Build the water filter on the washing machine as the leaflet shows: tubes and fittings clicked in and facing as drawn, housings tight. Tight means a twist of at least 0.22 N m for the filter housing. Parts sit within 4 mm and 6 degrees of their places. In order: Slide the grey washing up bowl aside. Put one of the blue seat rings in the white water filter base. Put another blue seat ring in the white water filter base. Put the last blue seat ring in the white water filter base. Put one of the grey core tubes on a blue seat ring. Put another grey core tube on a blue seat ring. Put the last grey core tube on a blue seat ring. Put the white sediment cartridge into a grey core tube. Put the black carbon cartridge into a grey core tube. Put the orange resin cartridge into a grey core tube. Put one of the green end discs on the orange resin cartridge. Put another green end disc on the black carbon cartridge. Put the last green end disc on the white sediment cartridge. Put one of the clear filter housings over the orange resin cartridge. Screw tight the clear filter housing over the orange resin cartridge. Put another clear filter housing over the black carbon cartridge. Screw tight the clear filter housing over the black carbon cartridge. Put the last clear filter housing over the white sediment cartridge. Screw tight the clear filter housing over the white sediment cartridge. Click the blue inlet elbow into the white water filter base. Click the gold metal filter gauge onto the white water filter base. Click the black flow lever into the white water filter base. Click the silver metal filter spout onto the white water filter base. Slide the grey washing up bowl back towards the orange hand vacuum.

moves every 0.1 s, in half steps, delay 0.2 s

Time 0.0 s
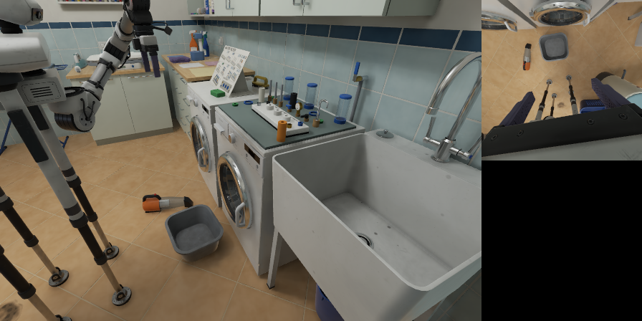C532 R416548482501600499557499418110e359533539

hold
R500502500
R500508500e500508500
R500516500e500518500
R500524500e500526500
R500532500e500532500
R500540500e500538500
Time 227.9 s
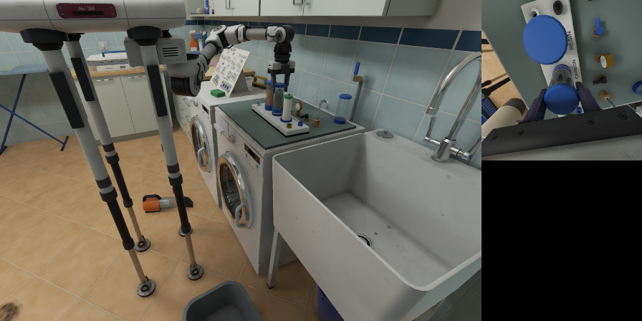C532 R545576519500600499594500535053e476524578

R500500500500534500490
R500500500500562500500
R500500500500588500500
R500500500500602500500e514540509
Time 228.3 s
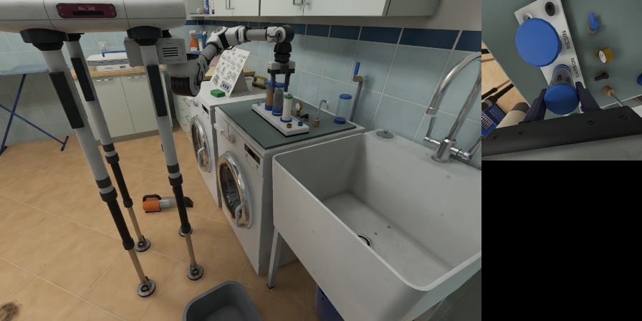C532 R545576519500600500600500510053e477528579

R500500500500606500500
R498500499500608500500e514540507
R498500499500608500500e503512503
R498500499499608502500e499502502
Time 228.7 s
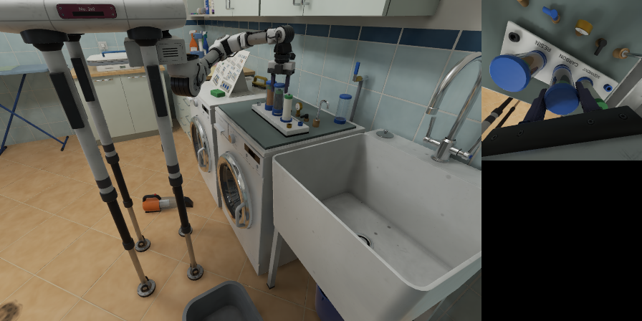C532 R545577519500600500577500436053e481537581

R498500499499608502500e500500500
R498500499499608502500e497498501
R497500501500606500500e502506501
R497500501500606500500e497498501
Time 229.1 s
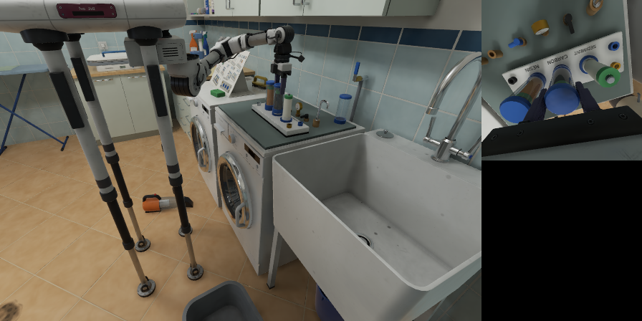C532 R545577519500600500506500400053e481537581

R497500501499608502500e499504502
R497500501499608502500e498498499
R497500501500608500500e501500498
R497500501500608500500e500502500
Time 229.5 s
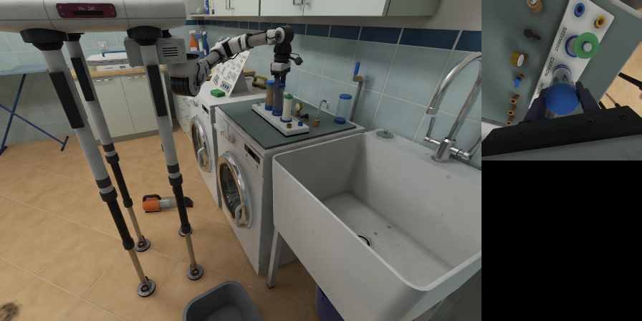C532 R545577519501600500432500427053e481537581

R499500502499608502500e500498500
R499500502500608500500e502506501
R499500502500608500500e498496499
R499500502500606500500e501498498
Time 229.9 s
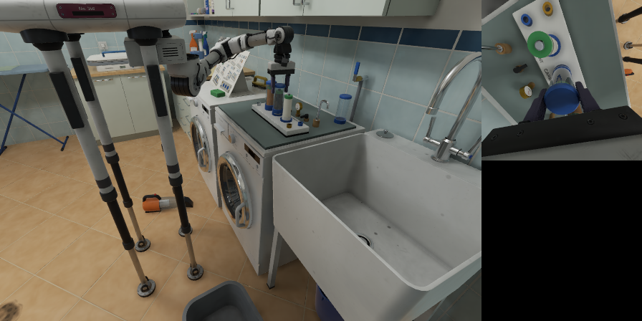C532 R545577519501600500400501500053e481538581

R499500502500606500500e496492499
R499500502502608501500e502504501
R499500502502608501500e500498500
R499500502500608500500e500500500
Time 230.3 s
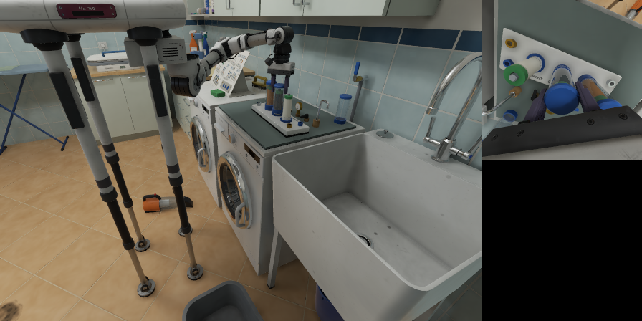C532 R545577519501600499431501572053e480538581

R499500502502608501500e500500500
R499500502502608501500e501496498
R499500502500608500500e504508500
R499500502500584500500
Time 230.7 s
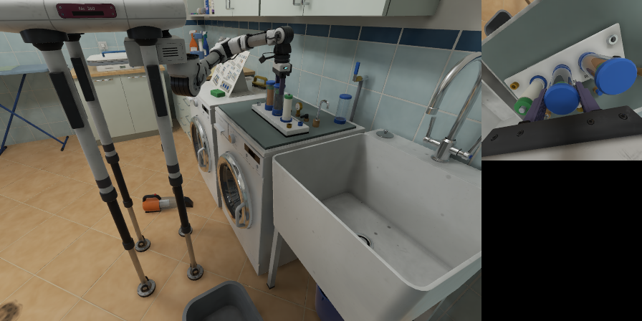C532 R545577519501600499505501600053e480538581

R500500500500540500500
hold
hold
R499500502500500500511
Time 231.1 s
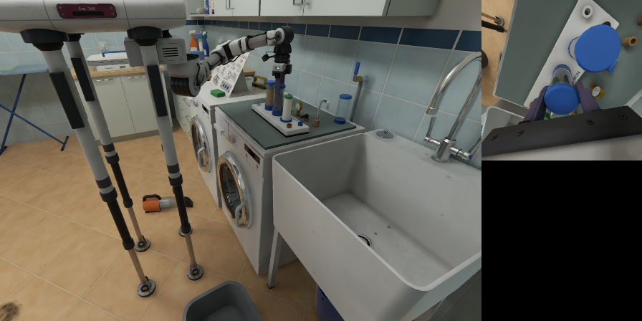C532 R545577519500600499542501591053e482540581

hold
hold
R500500500
R501500498500496500500
R501500498502476501500
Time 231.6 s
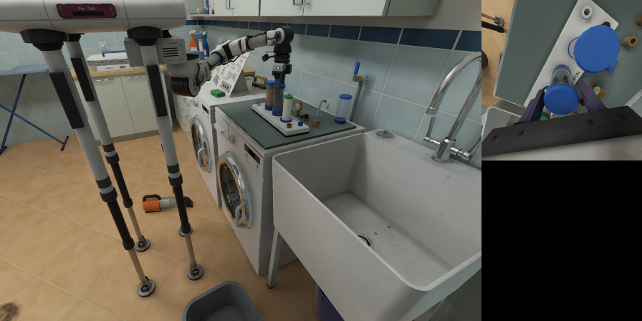C532 R545577520500600499542501591064e481540581

R500500500502450501500e492476497
R500500500500418500500
R500500500500396500500e484462496
R500500500500386500500e481454493
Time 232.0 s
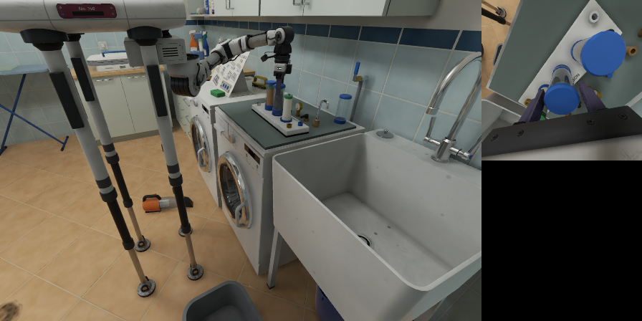C532 R545577519500600500516500599064e480537581

R500500500500384500500e482454491
R498500499499384502500e491480495
R500500500499384502500
R500500500500384500500e502506501
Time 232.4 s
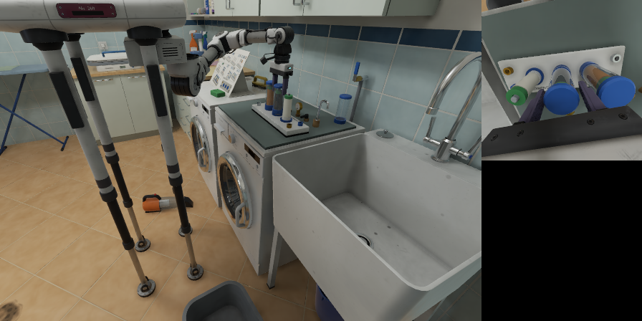C532 R545577519500600499436500577064e477529579

R500498500502384501500
R501500498500384500500e502504501
R500500500500384500500e502504501
R500502500499384502500e501506503
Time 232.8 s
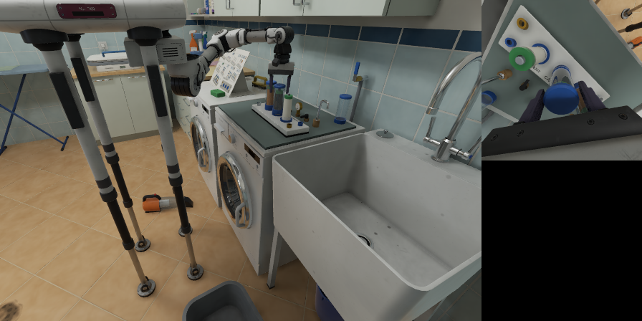C532 R545577519500600499400500500064e477528579

R500500500499384502500e498496499
R500500500501384503500e500498500
R500500500502384501500e502504501
R500500500500384500500e500502500
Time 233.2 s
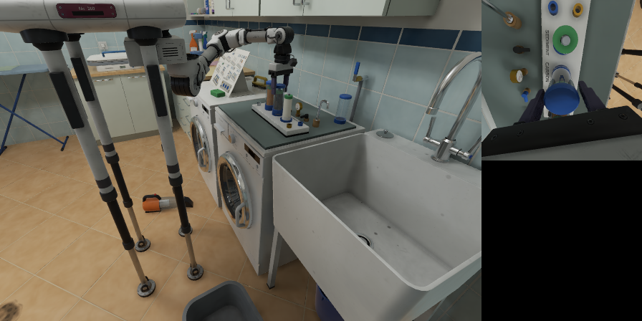C532 R545577519500600498436499423064e477528579

R500500500500384500500e501508503
R500500500499384502500
R500500500499384502500e500500500
R500500500500384500500e501498498
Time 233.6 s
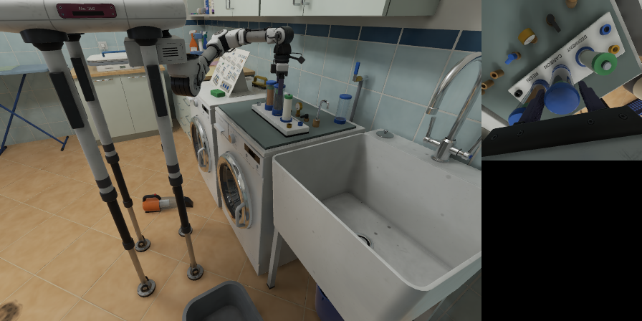C532 R545577519501600498518498402064e477529580

R500500500500384500500e502504501
R500500500499384502500
R500500500499384502500e503500499
R500500500502384501500
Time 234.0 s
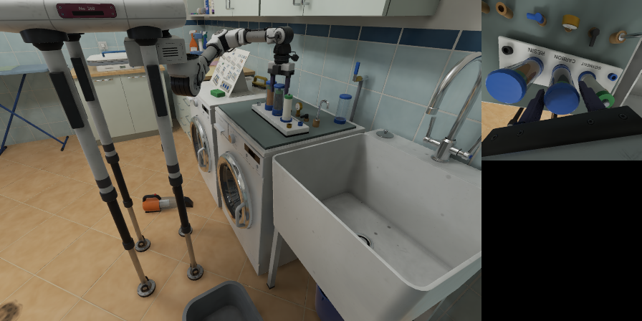C532 R545577519501600499587499451064e476528579

R500500500502392501500
R500500500500432500500
R500500500
hold
